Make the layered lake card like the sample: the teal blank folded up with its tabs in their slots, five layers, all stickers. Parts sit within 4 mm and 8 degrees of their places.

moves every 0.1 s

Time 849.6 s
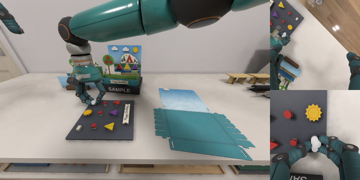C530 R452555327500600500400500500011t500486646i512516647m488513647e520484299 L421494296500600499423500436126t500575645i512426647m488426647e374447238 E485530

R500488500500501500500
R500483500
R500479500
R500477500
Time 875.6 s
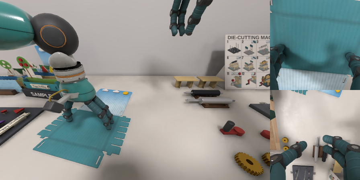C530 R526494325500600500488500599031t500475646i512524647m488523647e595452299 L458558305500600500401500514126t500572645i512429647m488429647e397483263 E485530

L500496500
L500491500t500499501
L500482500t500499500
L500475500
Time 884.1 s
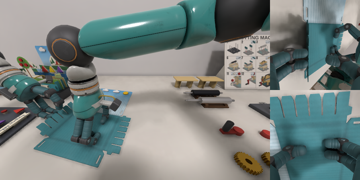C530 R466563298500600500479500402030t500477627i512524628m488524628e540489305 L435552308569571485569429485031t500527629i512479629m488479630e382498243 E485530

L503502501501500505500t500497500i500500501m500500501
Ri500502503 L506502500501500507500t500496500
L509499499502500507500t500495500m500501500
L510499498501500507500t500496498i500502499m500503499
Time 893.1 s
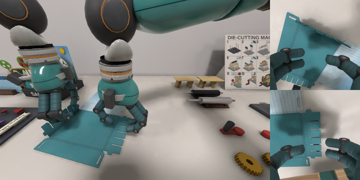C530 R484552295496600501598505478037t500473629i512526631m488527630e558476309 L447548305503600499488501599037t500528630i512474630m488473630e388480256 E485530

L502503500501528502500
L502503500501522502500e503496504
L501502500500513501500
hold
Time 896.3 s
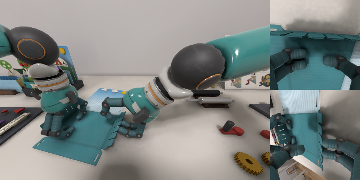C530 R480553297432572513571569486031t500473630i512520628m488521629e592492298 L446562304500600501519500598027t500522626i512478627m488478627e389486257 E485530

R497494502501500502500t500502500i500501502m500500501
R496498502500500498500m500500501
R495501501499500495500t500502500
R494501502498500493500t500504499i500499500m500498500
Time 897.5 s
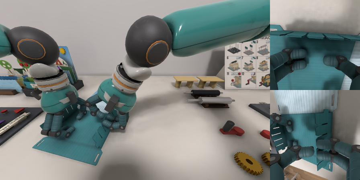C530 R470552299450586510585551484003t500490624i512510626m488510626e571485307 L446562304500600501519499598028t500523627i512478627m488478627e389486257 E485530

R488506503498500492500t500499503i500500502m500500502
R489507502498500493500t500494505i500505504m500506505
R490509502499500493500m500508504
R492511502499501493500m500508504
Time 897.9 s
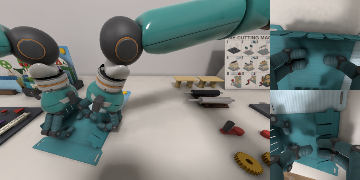C530 R465556300461592508590540483010t500486629i512513630m488513630e560484308 L446562304500600501519499598028t500523627i512478627m488478627e389486257 E485530

R493511502499501494500
R496511502499500496500
R498509501
R499506501
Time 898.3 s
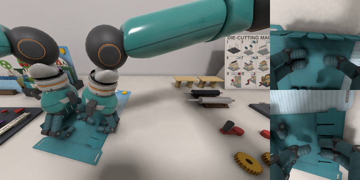C530 R463559300467594507592534482014t500484630i512514631m488516630e555485308 L446562304500600501519499598028t500523627i512477627m488478627e389486257 E485530

R499504501
R502497500m500501503
R506489500
R509485499
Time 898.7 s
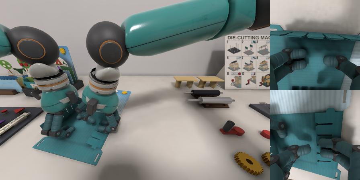C530 R465557300467594507592534482014t500484630i512514631m488517632e556483308 L446562304500600501519499598028t500523627i512477627m488478627e390486257 E485530

R511488498
R512492498m500499499
R514495498m500498498
R514498498
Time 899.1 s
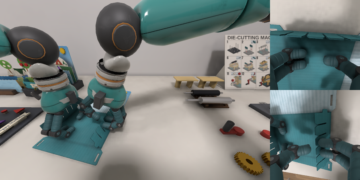C530 R470553299466594507592535482014t500484630i512514631m488516632e562480309 L446562304500600501519499598028t500523627i512477627m488478627e389486257 E485530

R514499498 L501507498
R512495498 L500502498
R510491498 L499496499
R507486499 L499491499
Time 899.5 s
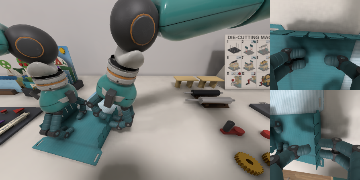C530 R475551298466594507592535482013t500484630i512514631m488515631e567478308 L446561303500600500519500598033t500526629i512475629m488476630e389485256 E485530

R505484499 L500488500
R503490499 L500492500m500499501
Lt500501500
hold
hold
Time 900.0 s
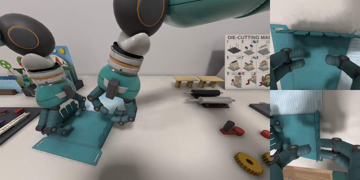C530 R477546297466594507592535482013t500484630i512514631m488515631e569475308 L446558304500600500519500598036t500528629i512474630m488474631e388484256 E485530

hold
hold
hold
R500502500 L501502499
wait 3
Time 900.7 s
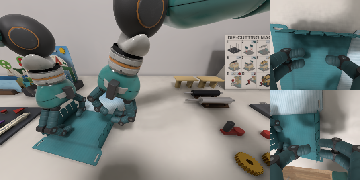C530 R477546298466594507592534482013t500484630i512514631m488515631e568475308 L446558303500600500519500598037t500528629i512474630m488474631e389484256 E485530

R510496510498505497500t500492500i500509500m500508500 L500483500
R522492521495510493500t500488500i500512500m500511500 L500465500
R530491530493515491500m500510500 L499457500
R533496533493518489500 L500461499
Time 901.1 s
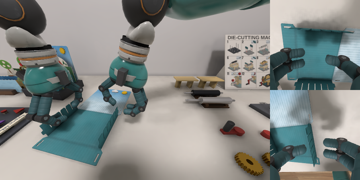C530 R485544306475597505591525467033t500474630i512524631m488524631e573471308 L446546303500600501519499598037t500528629i512474630m488474631e387478256 E485530

R534497535494519488500 L500476500
R534497535494519487500 L500492500
R532497532495518488500
R527498527497515490500
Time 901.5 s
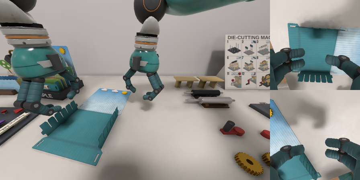C530 R500543321494600501581505441037t500472630i512526631m488526631e576467308 L446540303500600500519500598037t500528629i512474630m488474631e386474256 E485530

R516499516499509494500 L500501500
hold
R500500500500500499500
hold
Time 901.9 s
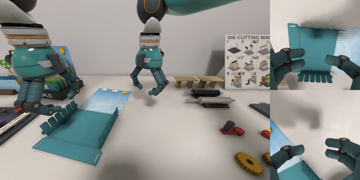C530 R504542325500600500576500435037t500472630i512526631m488526631e576467308 L446540303500600500519500598037t500528629i512474630m488474631e386474256 E485530

hold
B500500501
B499499508
B498498521
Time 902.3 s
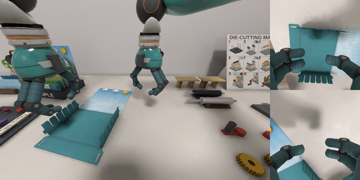C530 R504542325500600500576500435037t500472630i512526631m488526631e576467307 L446540303500600500519500598037t500528629i512474630m488474631e387474257 E485530

B497496536
B496494549
B494493559
B494493566
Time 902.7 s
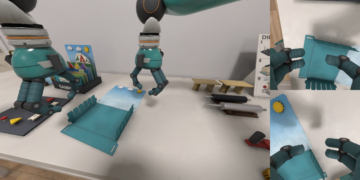C530 R504542325500600500576500435037t500472630i512526631m488526631e578467306 L446540303500600500518500598037t500528629i512474630m488474631e387474259 E485530

B494492571
B494492572
B494492568
B494493562
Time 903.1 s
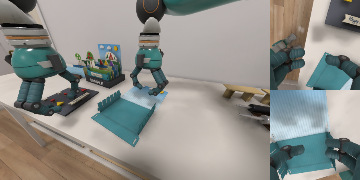C530 R504542325500600500576500435037t500472630i512526631m488526631e577467306 L446540303500600500518500598037t500528629i512474630m488474631e387474259 E485530

B495494553
B496495541
B497497527
B499499512
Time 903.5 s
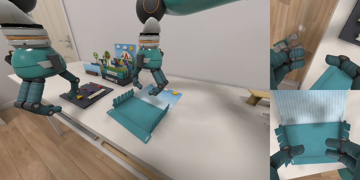C530 R504542325500600500576500435037t500472630i512526631m488526631e576467307 L446540303500600500519500598037t500528629i512474630m488474631e386474257 E485530

hold
hold
hold
hold
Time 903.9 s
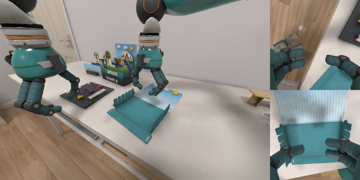C530 R504542325500600500576500435037t500472630i512526631m488526631e576467308 L446540303500600500518500598037t500528629i512474630m488474631e386474256 E485530

R502511503 L515504500500505500500
R503521506 L530509501501510499500
R503517504 L539512502501513499500
L542512503502515499500
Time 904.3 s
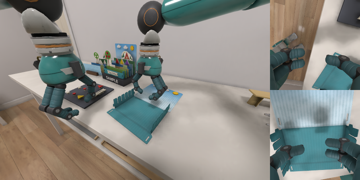C530 R505548326500600500576500435037t500472630i512526631m488526631e575470307 L459544304501600501533499594037t500528629i512474630m488474631e393477261 E485530

R500500500 L544512502502516499500
L544513502501516499500
L544513502501515499500
L542512502502514499500
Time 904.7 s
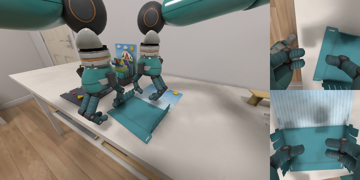C530 R505548326500600500576500435037t500472630i512526631m488526631e575470307 L478549305503600502555497584037t500528629i512474630m488474631e407482269 E485530

L536511501502512499500
L528509501502510499500
L516505501501506500500
hold
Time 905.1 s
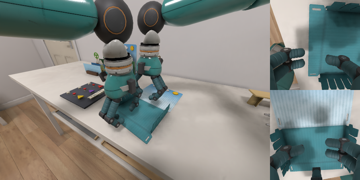C530 R505548326500600500576500435037t500472630i512526631m488526631e575470308 L488552305503600504565495576037t500528629i512474630m488474631e417485273 E485530

hold
hold
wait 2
R500499501 L500499500
hold
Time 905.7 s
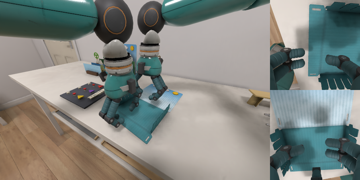C530 R505548326500600500576500435037t500472630i512526631m488526631e575470308 L488552305503600504565495576037t500528629i512474630m488474631e417485273 E485530

hold
hold
R499512499 L500509501
R499524498501501500500 L500517502500501500500
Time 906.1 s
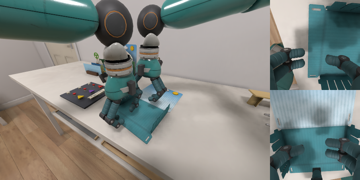C530 R505552326500600500576500435037t500472630i512526631m488526631e575471308 L488555305503600504565495576037t500528629i512474630m488474631e417485273 E485530

R499531498 L500518502
R499530499 L499514502
R500525499 L500513501
R500517499 L501511500
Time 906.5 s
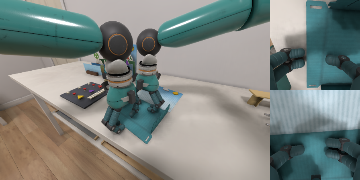C530 R505562326500600501576501435037t500473629i512527630m488527630e573478307 L488561306503600504565495576037t500528629i512474630m488474631e418489272 E485530

R500511500 L502506502
L503503505
L504502507
Rm500499502 L504502507i500499501m500499501
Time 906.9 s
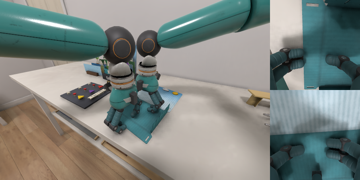C530 R505563326500600501576501435037t500473628i512527629m488527629e573479307 L489562307503600503565496576038t500528629i512473630m488473630e420490273 E485530

Ri500499502 L505502507
Rt500500502m500499503 L505501508501500499500
Ri500501502m500501502 L504499506505500496500i500503501
Rt500502501i500499501m500499501 L502496504509500492500i500506500m500505500
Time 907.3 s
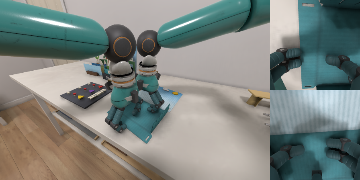C530 R505562326500600501576501435037t500473628i512527629m488527629e573479308 L490561309506600507565491575043t500528629i512468631m488468631e421490273 E485530

Rt500505499i500497500m500497500 L501495503512500489500i500508500m500507499
Rt500507499i500494500m500495500 L501494504514500488500m500508499
Rt500507499i500494500m500494500 L502493504514500488500i500509499m500509498
Rt500504500m500496501 L502492504512500489500i500510498m500509498e478503488
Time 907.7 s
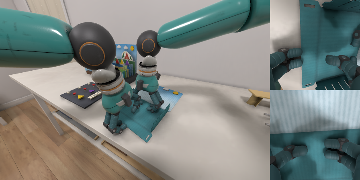C530 R505563326500600501576501435027t500479626i512523628m488523627e573479308 L490559309521595525562468572041t500528629i512470632m488470632e409492268 E485530

Rt500500501i500498501 L502492503512500490500i500510498m500509498
Rt500498502i500500502m500500502 L503492503512500490500m500509497
Rt500496503i500502503m500502503 L503492503512500489500i500509497m500509497
Rt500495503i500503503 L502492503512500489500
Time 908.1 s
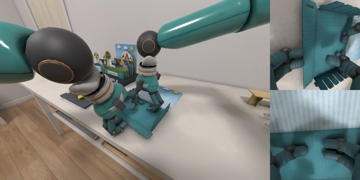C530 R505563327500600501576501435025t500480626i512521628m488522627e573479307 L490556309534585540556448565037t500528629i512474630m488474630e401495262 E485530

Rm500503503 L502493503512500489500
Rt500494503i500504503 L502494502511500490500
Rm500504503 L501494502511500490500i500503500m500503500
L501494502511500491500i500501501m500501500
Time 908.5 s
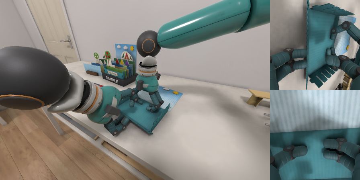C530 R505563326500600501576501435027t500478626i512522628m488522627e573479307 L491553309545572552547431555032t500528629i512479629m488479629e394501254 E485530

L501498501507500494500i500499501m500499501
Ri500504503 L501502501i500499501m500499501
L502501503i500498501m500498501
L504499506i500497501m500497501
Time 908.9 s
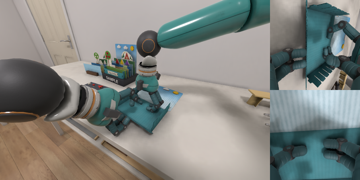C530 R505563327500600501576501435027t500478627i512522628m488522628e573479307 L492553310548568555544427552034t500528629i512477630m488477630e393504251 E485530

Rt500495503 L505498507i500497501m500497501
L504499506i500497501m500497501
L503499504
Li500499500m500499500
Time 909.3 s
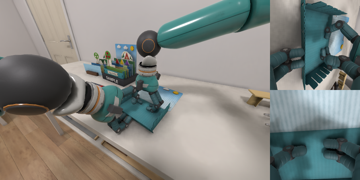C530 R505563327500600501576501435028t500477627i512522628m488522628e573479307 L493552312548568555544427552038t500528629i512473631m488473631e395504252 E485530

hold
hold
L503499504500499500500
L505497507500497500500
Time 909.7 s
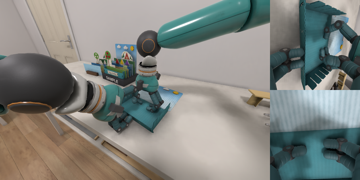C530 R505563327500600501576501435028t500477627i512522628m488522628e573479307 L494552312547568556544427552039t500528629i512472631m488472631e395504253 E485530

L506497508
L506499508m500502500
L505500507i500502500
L505500508i500503500
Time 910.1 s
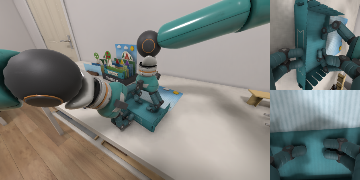C530 R505563327500600501576501435029t500477627i512522628m488522628e573479308 L495552314546569556543428553040t500528629i512471631m488471630e398504255 E485530

Lm500504500
L503500505i500504500m500505500
L500500501
L497500497i500505500m500506500
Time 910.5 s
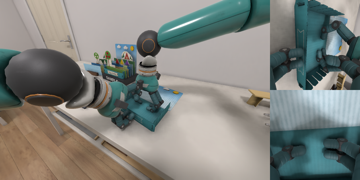C530 R505563327500600501576501435029t500476627i512522628m488523628e573479307 L495551314546569556543427553038t500528629i512473631m488472631e398504255 E485530

L497497497496500503500i500504499
L498494498490500508500i500501499
L499493500488500510500i500499500m500499500
L499494499487500510500i500498500m500498500
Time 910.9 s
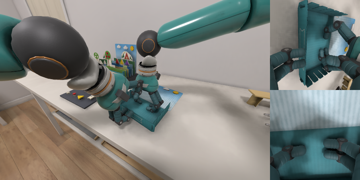C530 R505563327500600501576501435029t500476627i512522628m488523628e573479307 L494549313538580546551440562035t500528629i512475630m488476631e400496261 E485530

L498493499487500510500e515479518
R500507497 L498492499488500510500
R500502497 L499493499488500510500m500499500
R500496497 L499493500488500510500
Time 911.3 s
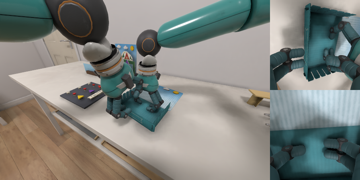C530 R505562326500600501576501435032t500474628i512523629m488524629e573478307 L493546312525592530558461572037t500528629i512474630m488474631e406487268 E485530

R501491498 L500492500488500510500
R500488499 L500493499488500509500
R500492499i500501500m500501500 L500496499492501506500
Ri500501500
